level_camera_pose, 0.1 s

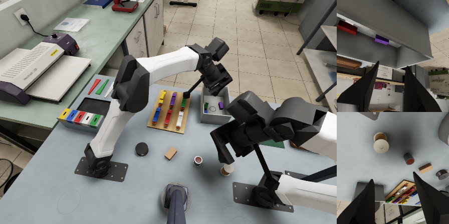R 201 503 197, -25 94 24, -85 -10 -52, 75. L 202 528 511, 59 77 22, -30 -5 95, 51. Camera 636, 0 80 59, 100 0 0
R550626299475594524415490448075 L550632378559577522470495595051

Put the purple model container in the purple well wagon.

L557633376565575514482497598051
